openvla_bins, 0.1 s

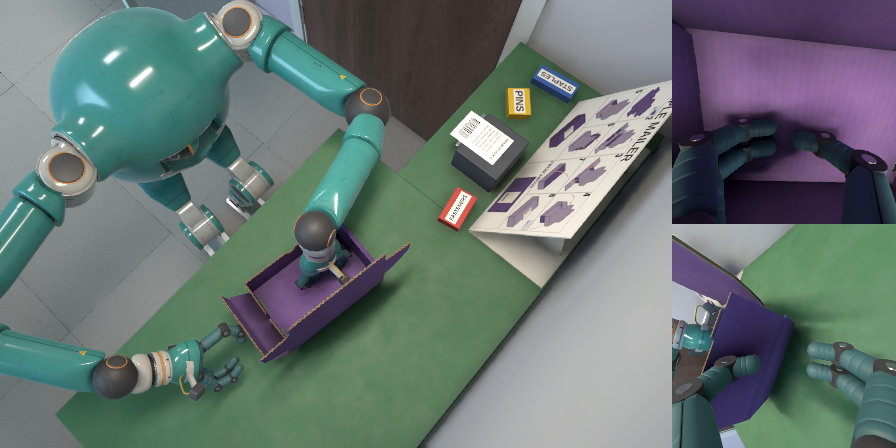R -179 246 1069, 82 -6 56, -23 88 42, 45, tips 0 -32 130, 12 30 131, -12 30 131. L -26 107 1188, 5 40 91, -77 60 -22, 15, tips 0 17 129, 12 -15 130, -12 -15 130. Base. Camera 1159, -4 -32 -95

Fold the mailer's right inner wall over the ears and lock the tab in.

135 122 128 129 130 126 103 128 128 127 128 128 128 128 128 128 128 128 128 128 128 128 34 128 128 128 128 128 128 128 128 128 128 128 128
